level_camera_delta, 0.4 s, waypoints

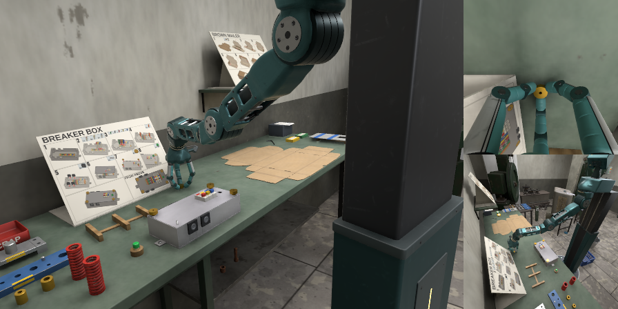R -219 415 1111, 0 100 0, 37 0 -93, 19, tips 0 -18 152, 16 9 152, -16 9 153. Base. Camera 433, -1 27 96, 100 6 0

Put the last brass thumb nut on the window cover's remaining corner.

R498453498500500500485t500506497i493496497m509495495 B500500500
